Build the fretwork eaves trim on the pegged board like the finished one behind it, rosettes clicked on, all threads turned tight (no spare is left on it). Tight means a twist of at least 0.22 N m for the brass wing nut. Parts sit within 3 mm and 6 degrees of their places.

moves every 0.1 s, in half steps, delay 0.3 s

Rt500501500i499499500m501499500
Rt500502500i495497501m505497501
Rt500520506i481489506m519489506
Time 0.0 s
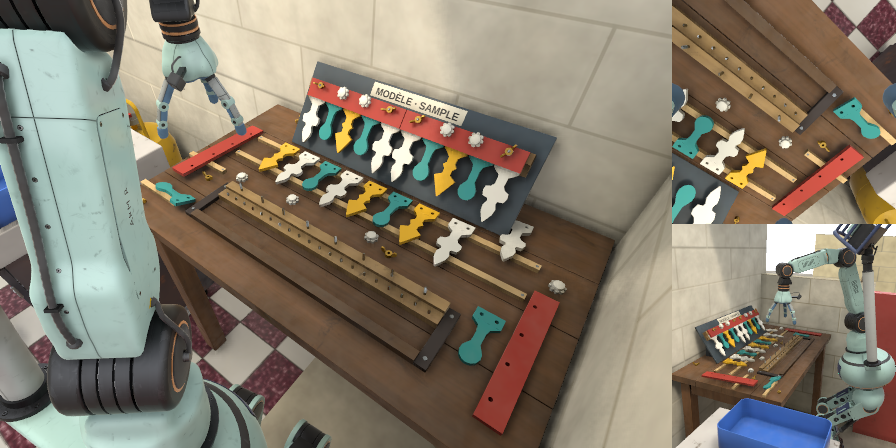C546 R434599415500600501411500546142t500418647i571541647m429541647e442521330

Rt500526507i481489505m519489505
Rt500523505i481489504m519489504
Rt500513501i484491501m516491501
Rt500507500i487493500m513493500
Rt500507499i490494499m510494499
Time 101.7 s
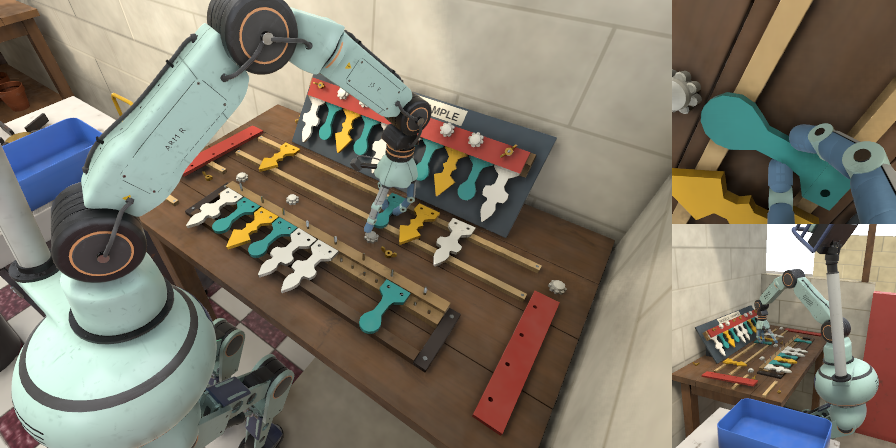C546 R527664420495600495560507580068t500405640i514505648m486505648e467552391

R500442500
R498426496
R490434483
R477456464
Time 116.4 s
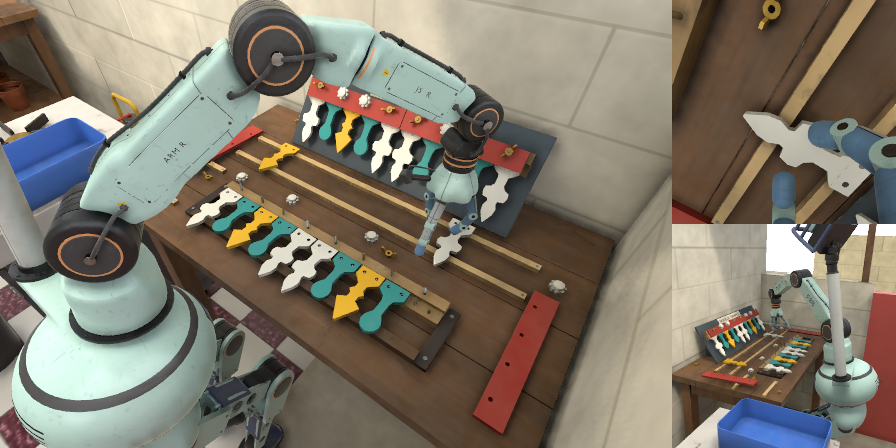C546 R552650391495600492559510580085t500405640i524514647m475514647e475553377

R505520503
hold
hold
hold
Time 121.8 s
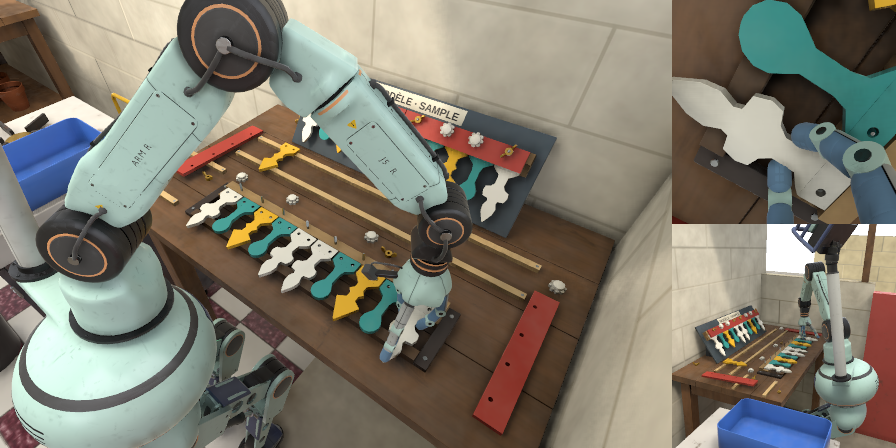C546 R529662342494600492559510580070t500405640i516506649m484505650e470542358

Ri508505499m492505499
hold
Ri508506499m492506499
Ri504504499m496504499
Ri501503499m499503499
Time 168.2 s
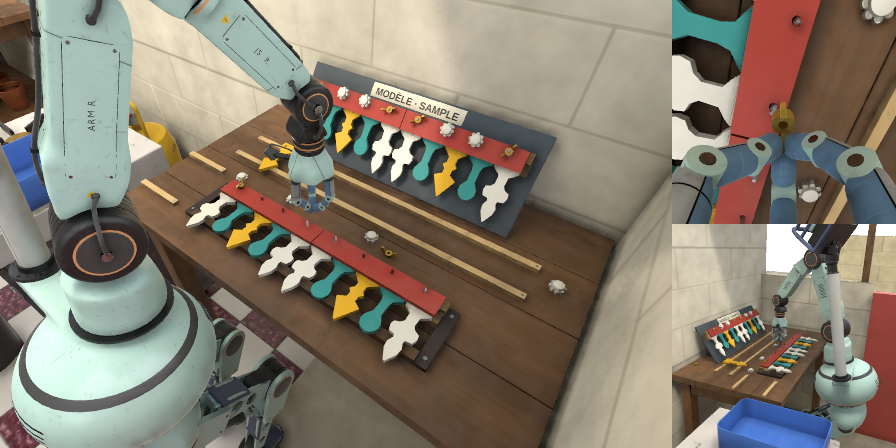C546 R483648405500600500579500562000t500491647i507504647m494503646e432523375

hold
R500504490499500494500
R499508480499500487500
R498508482498500486500
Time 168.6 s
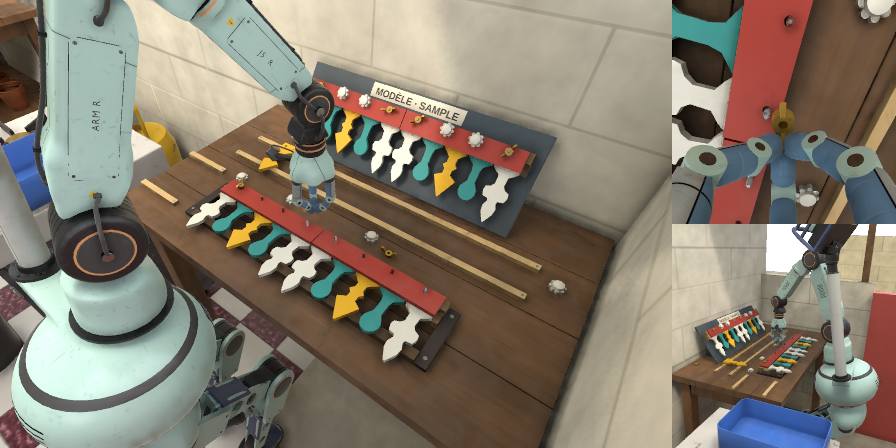C546 R483649406500600500579500561000t500491647i507504647m494503646e433524376

R499510487498500489500
R500514493
R500516497m505497497
R500518500
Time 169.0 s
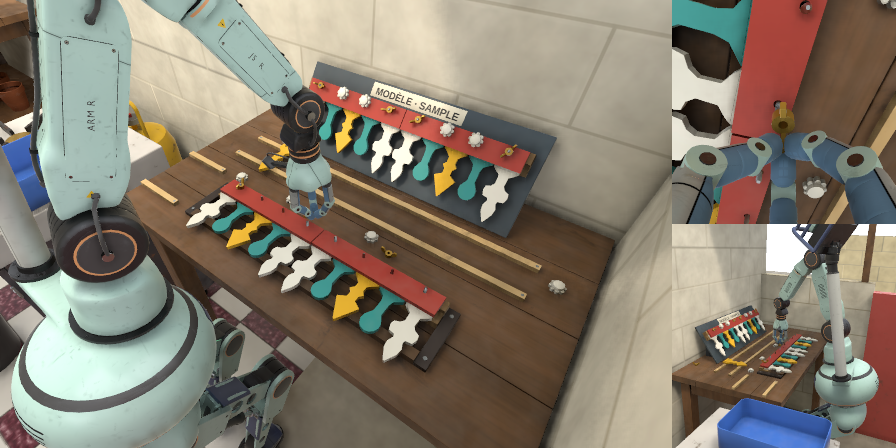C546 R483651402508600499579495561000t500491647i507504647m494503646e431523375

R499518502
R499512502
hold
hold
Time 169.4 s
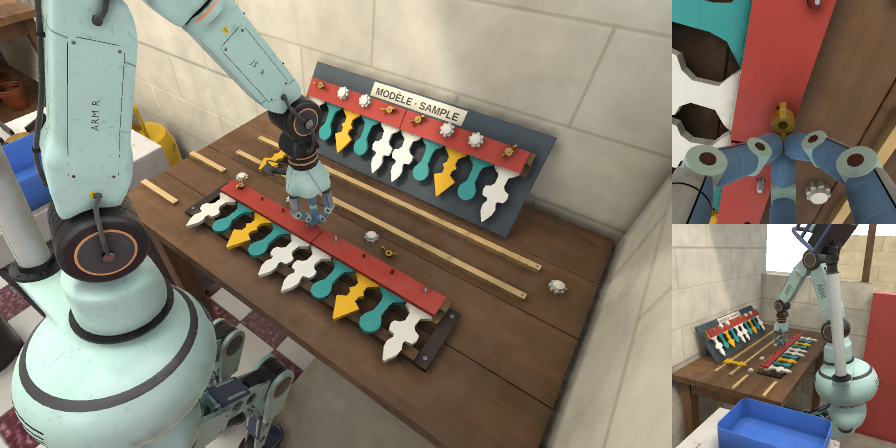C546 R483655402509600499579494561000t500491647i507504647m494503646e432523376

R504502501500500503500t500508496i493492495m504497498
R508504503503500507500t500503499i498497499m501499500
R508504503501500508500t500499500i501501500m499501500
R508504503501500508500t500497500i503502500m497502500
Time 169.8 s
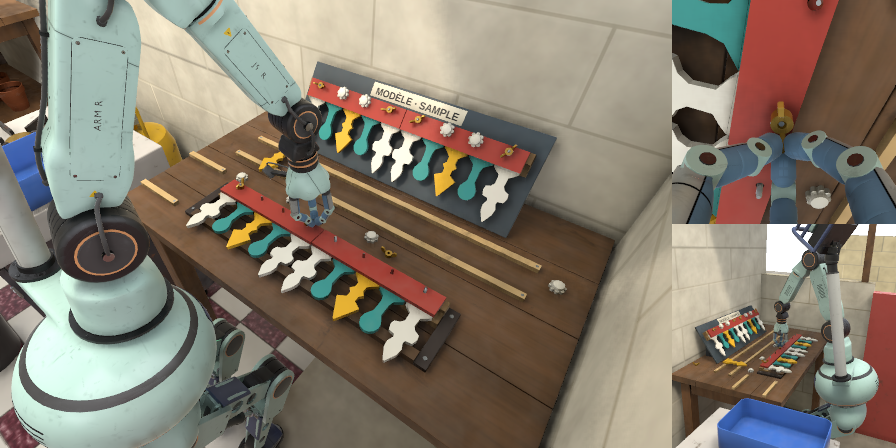C546 R483655402509600499579494561000t500491647i507504647m494503646e433524376

R506504502501500508500t500496500i504503500m495503500
R504502501501500508500t500484499i514509499m485509500
R503502502t500481499i516510499m482510500
R500500503t500486500i513508500m486509501
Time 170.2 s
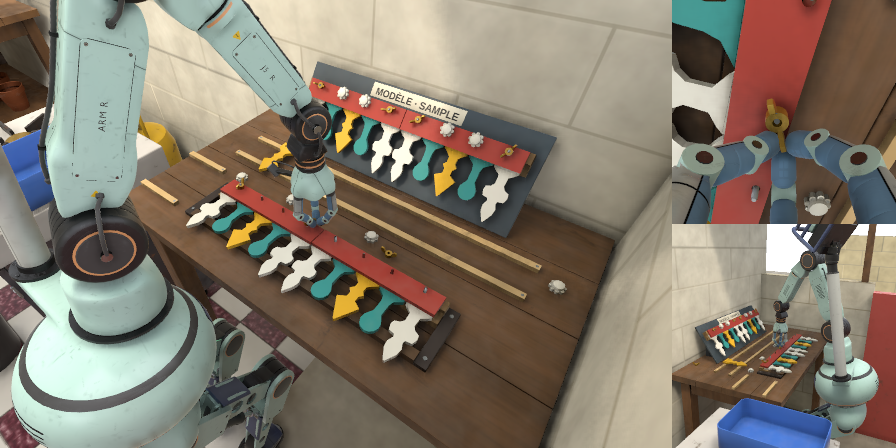C546 R484656403503600500579498561005t500488647i510505647m493504646e436525377

R492500504t500495500m492505501
R483500507
R473500520
R473500535
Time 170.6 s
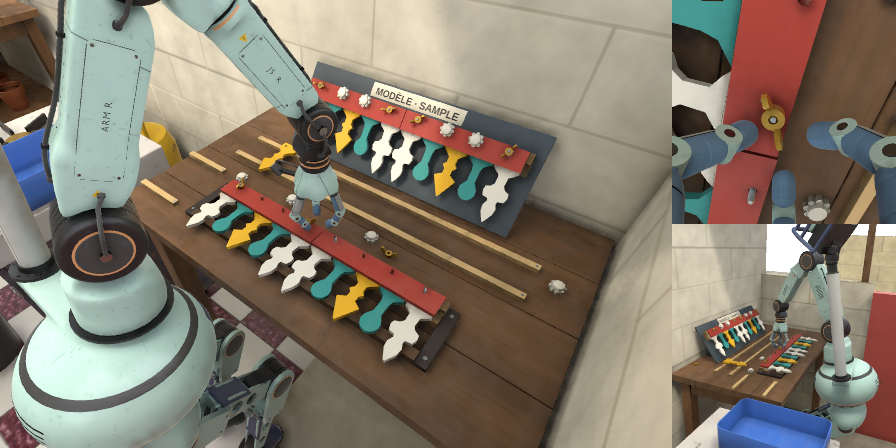C546 R485656403500600500579500561041t500470647i525514646m476514646e438526378

R494500543
R521500544
R540500526
R550500498
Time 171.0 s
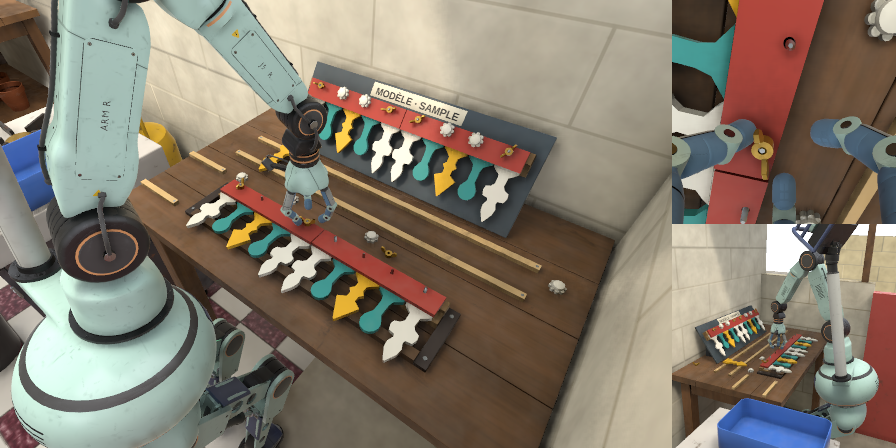C546 R480656408500600500579500561044t500469647i526515647m475515647e436525379

R538500470t500504499
R516500453t500504499
R487500452t500503499
R459502464t500499500
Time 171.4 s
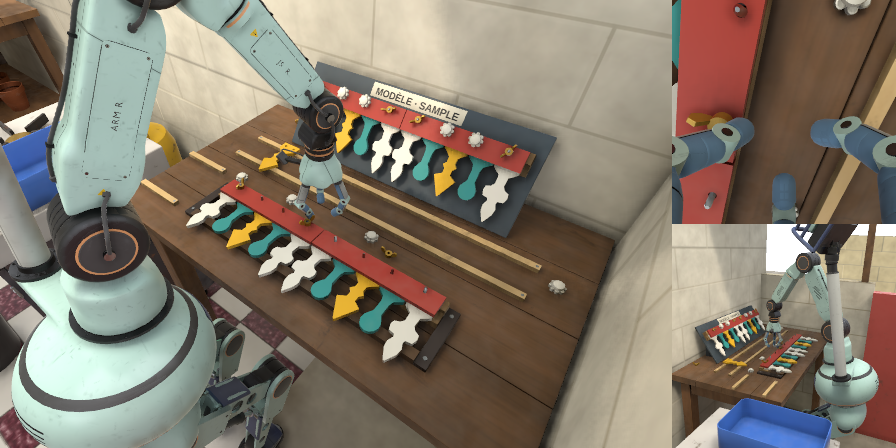C546 R488656411500600500579500561045t500468647i526515647m475515647e440528382

R449500496t500497501
R454500524t500495502
R480500542t500495502
R509500550t500496501
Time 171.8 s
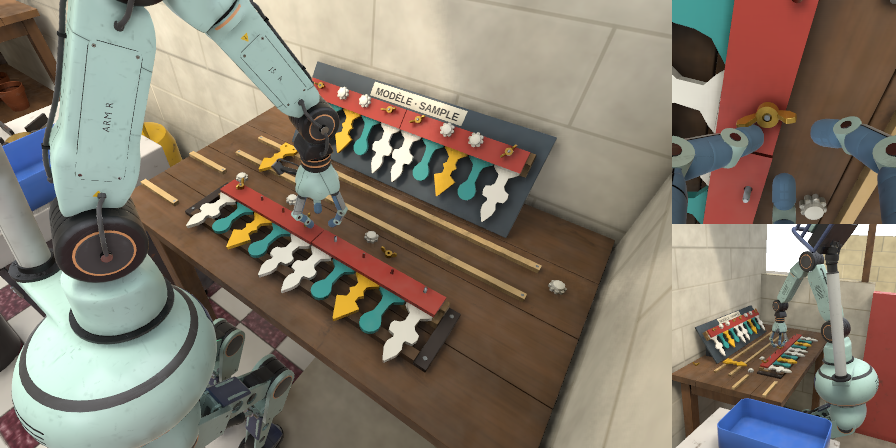C546 R483656404500600500579500561041t500474645i526515647m475515647e436525378

R535502534
R549502510t500502499
R543500481
R527500458t500505499
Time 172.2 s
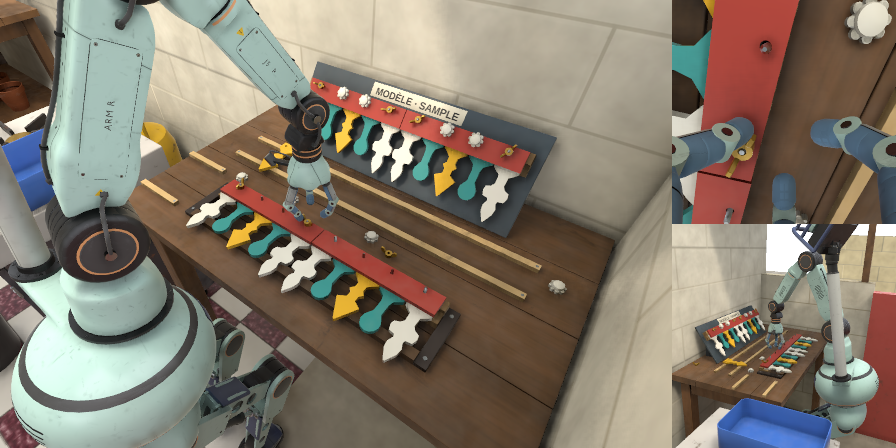C546 R482656412500600500579500561046t500466648i526515647m475515647e437526380

R499500450t500504499
R471500458t500502500
R453500484
R450500512t500497501
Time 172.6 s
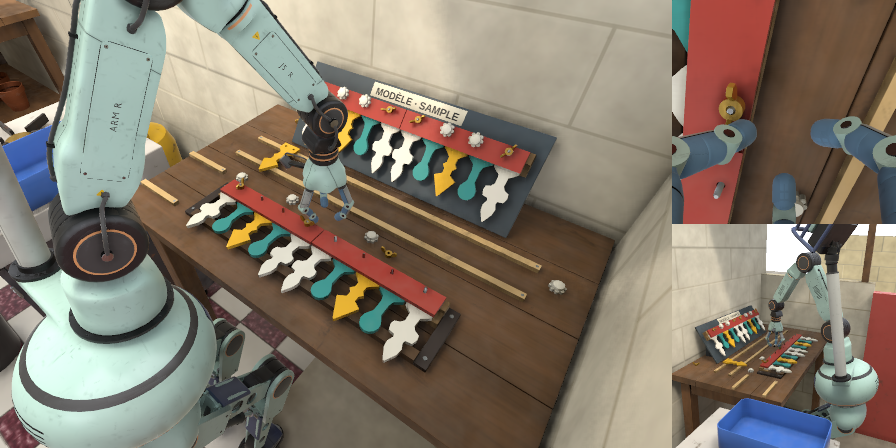C546 R489656407500600500579500561043t500471646i526515647m475515647e441528380

R468500539t500495501
R495500553t500495501
R526502543
R545502522t500501500
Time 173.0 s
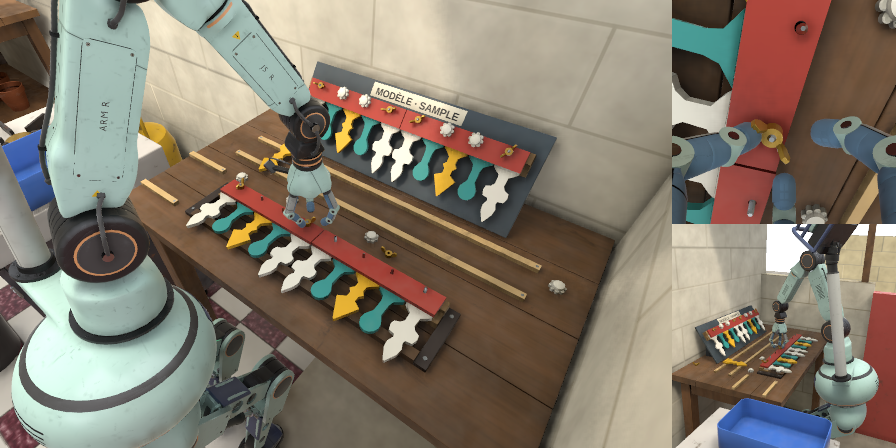C546 R480656407500600500579500561044t500470647i526515647m475515647e436525379

R546500491
R537500465t500505499
R510500451t500505499
R482500453t500504499
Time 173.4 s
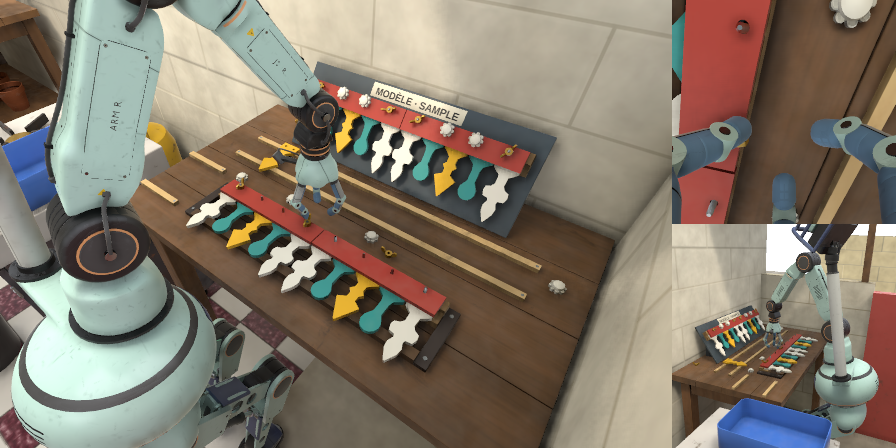C546 R486656413500600500579500561047t500466648i526515647m475515647e439528382

R457500474
R448500500t500497501
R460500528t500495502
R482502546t500494502
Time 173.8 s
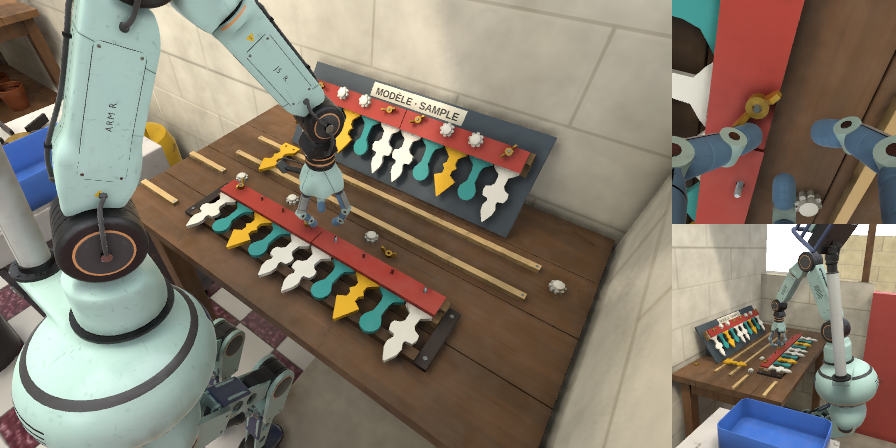C546 R486656404500600501579500561041t500475645i526515647m475515647e439527379

R513502548t500496501
R537500534
R547500503t500502499
R544500475t500504499
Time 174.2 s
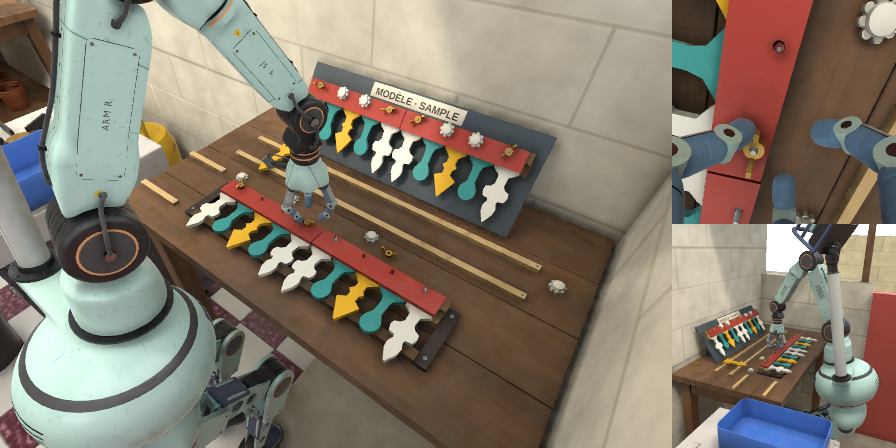C546 R480656410500600500579500561045t500468647i526515647m475515647e436526379

R521500456t500505499
R494500449t500505499
R465500463
R450500487
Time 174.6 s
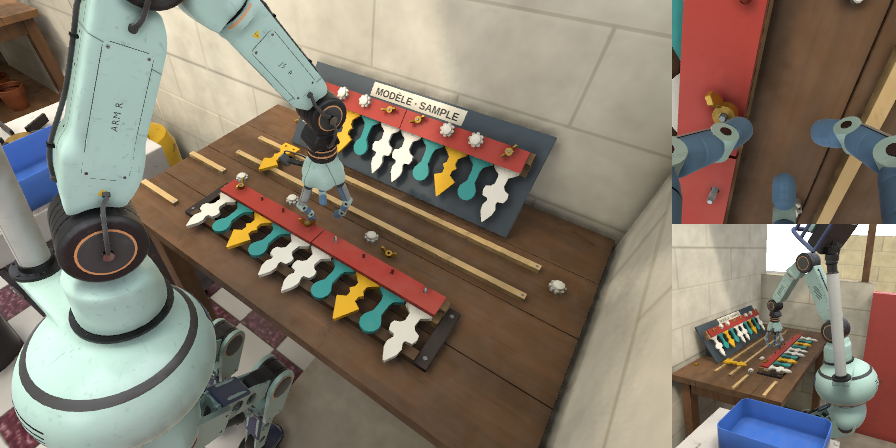C546 R489656410500600500579500561045t500468647i526515647m475515647e441528381

R456500518t500496501
R468500541t500495501
R493502544t500495501
R515502535
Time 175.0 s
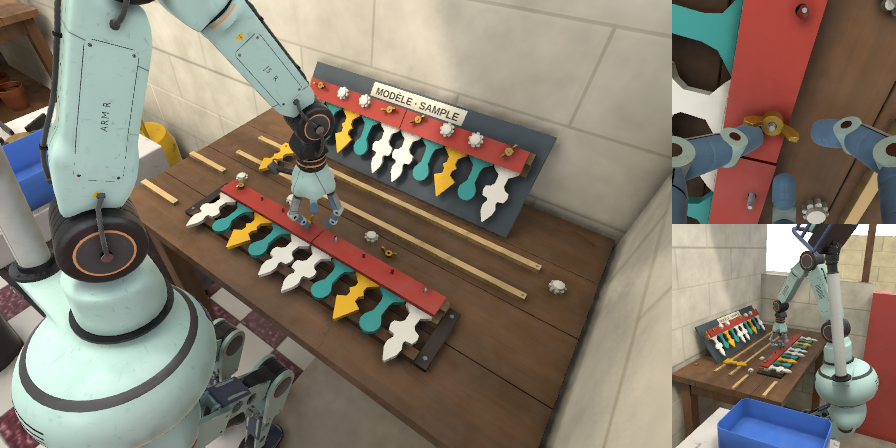C546 R482656404500600500579500561041t500474646i526515647m475515647e437526378

R524500522t500501500
R524500512t500504499
R521500505t500508498
R518500503t500511498
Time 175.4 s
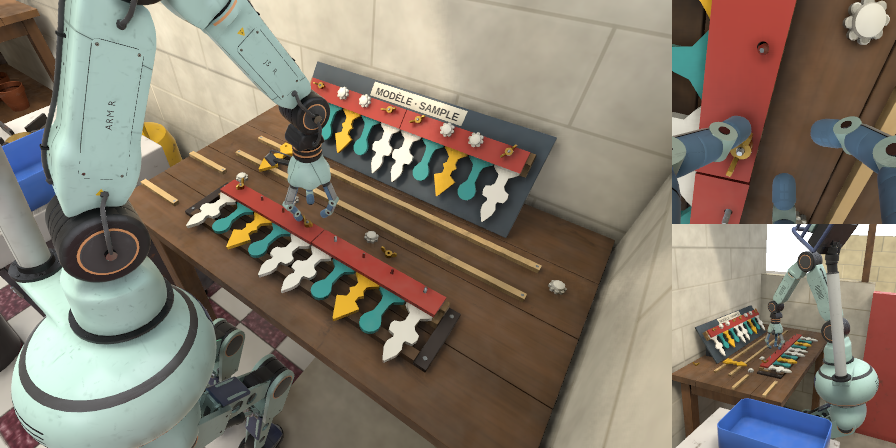C546 R481656412500600500579500561048t500464648i526515647m475515647e437527380

Rt500514497
Rt500516497
Rt500518496
Rt500520496
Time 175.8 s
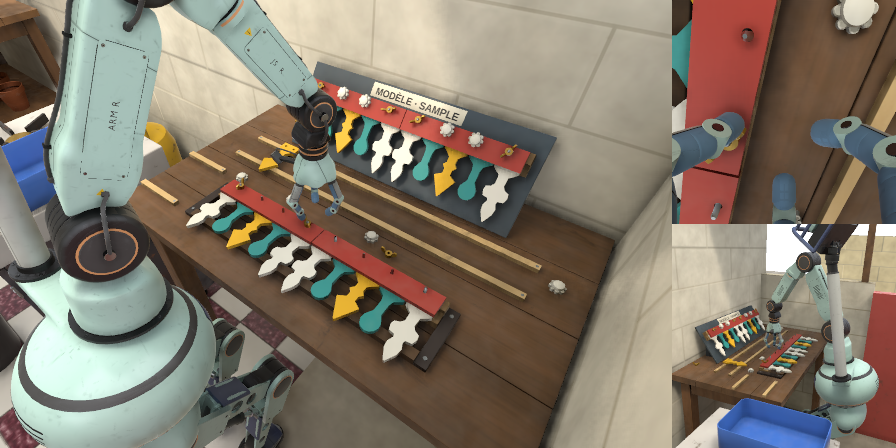C546 R484656413499600500579501561051t500460648i526515647m475515647e439528382

Rt500520495
R512500501t500521494
Rt500521494
Rt500522493
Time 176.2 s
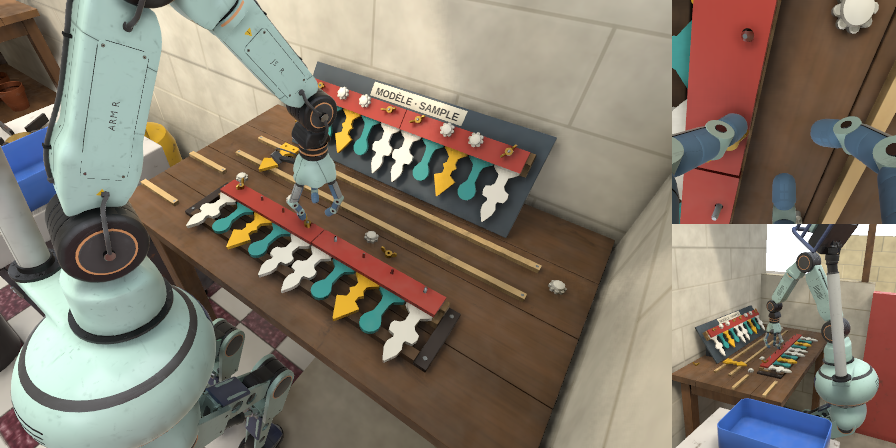C546 R484656413499600500580501561049t500463648i526515647m475515647e439528382

Rt500522493
Rt500523493
Rt500523492
Rt500523492
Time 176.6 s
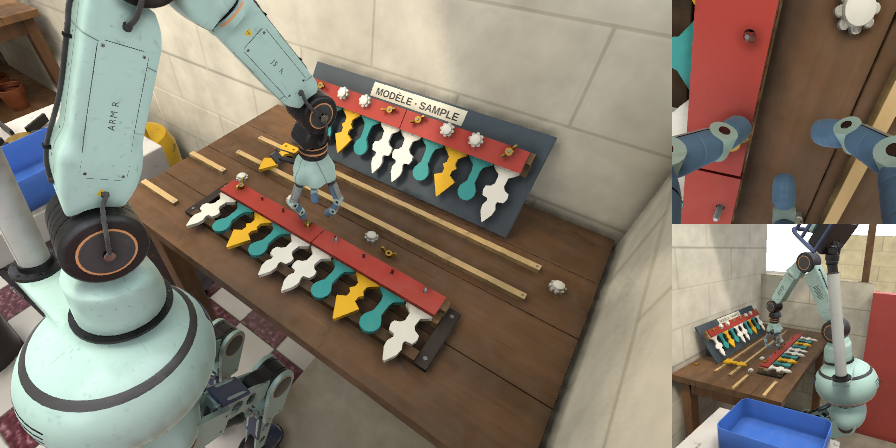C546 R483656412499600500580501561047t500465648i526515647m475515647e439528381

hold
R508498503t500508498i491495500m504497500
R497494500t500503499
R492482501t500502499i495497500m504497500
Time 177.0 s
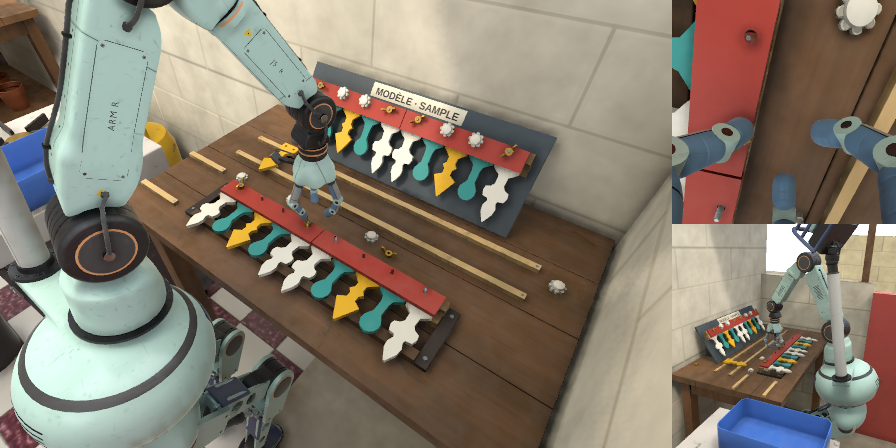C546 R483656412499600500580501561046t500467647i526515647m475515647e439528381

R490464508i497498500m504498500
R486454524i498499500m504498500
R482452546t500507498i491495496m508496496
R485442548t500504500i499500500m502499500
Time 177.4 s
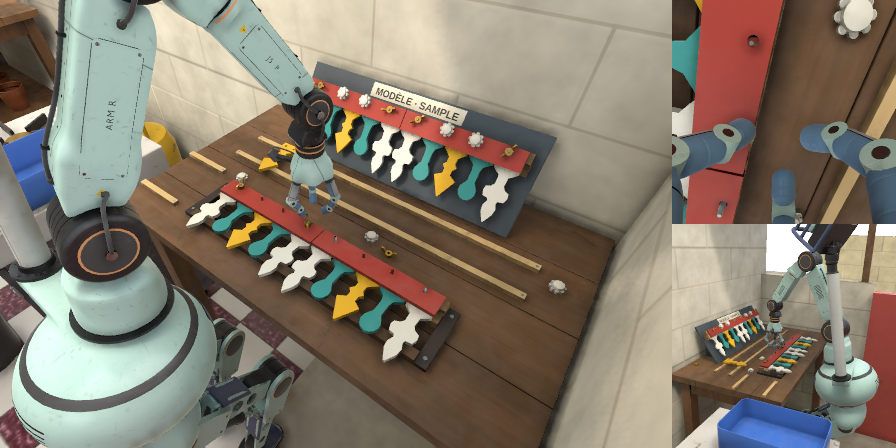C546 R482654413500600500579500561036t500469647i519511647m479512647e437526380

R492422529t500503499i495497498m505497498
R493420517502504501500t500512495i484491491m517490491
R488438528503512502500t500503501i503502501m499501501
R480464557504526505500i507504503
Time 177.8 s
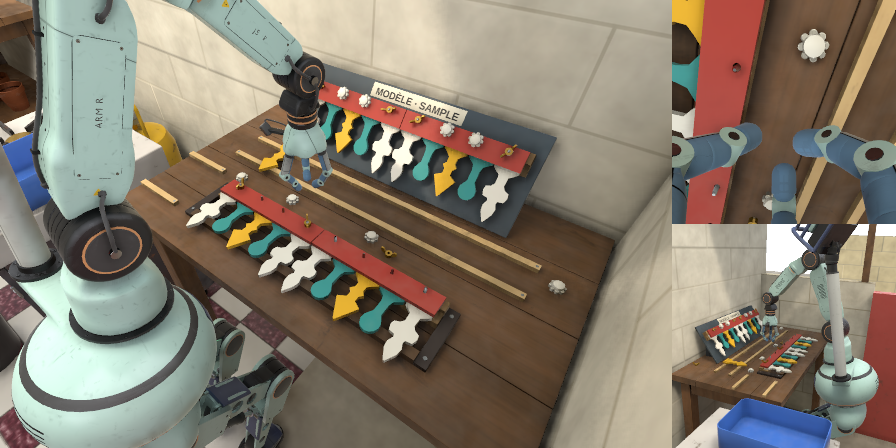C546 R479641421500600500579500561025t500474646i515508645m484509645e430523378

R469488589505540506500t500498503
R459498610509550504500t500503499i498499499m502499499
R452502620512554504500t500513494i485491491m515491491
R447502627514558505500t500503499i497498499m503498499
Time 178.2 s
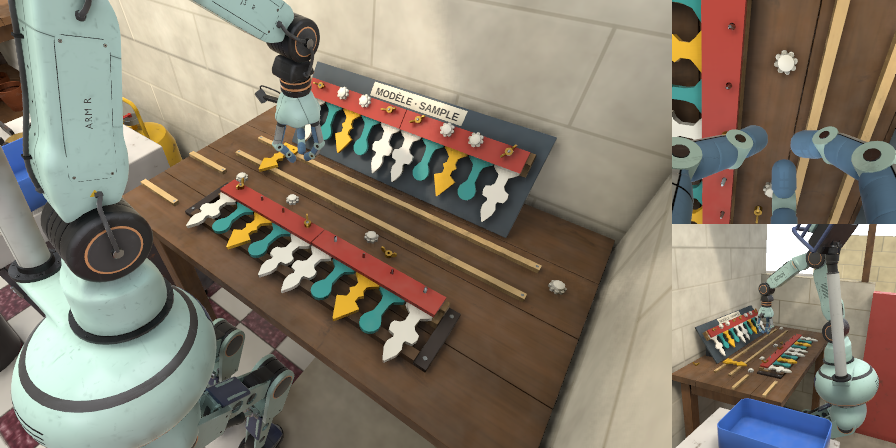C546 R475629431498600503587500549021t500477646i514508645m486508645e426521375

R449502628515558503500t500497502i507504503m493504503
R451502625514556500500
R449502628516558499500t500497502
R450502626514558498500
